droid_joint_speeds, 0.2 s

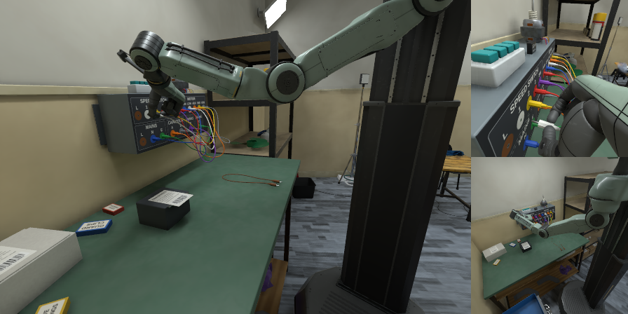R joints 41 55 56 -53 -103 118, 508 -616 1106, 8 -53 -84, -96 -27 7, 0, tips 23 42 128, 25 67 131, 8 54 76, -13 51 68. Torso joints 687. Base. Camera 868 90 1173, -69 -67 -28, -69 73 -3

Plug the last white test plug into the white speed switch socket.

[0.00, -0.01, 0.02, 0.00, -0.01, -0.01, 1.00, 0.000, -0.005, 0.005, 0.000, 0.005, 0.005, 0.000, 0.000, 0.000, 0.000, 0.000, 0.000, 0.000, 0.000, 0.000, 0.00]
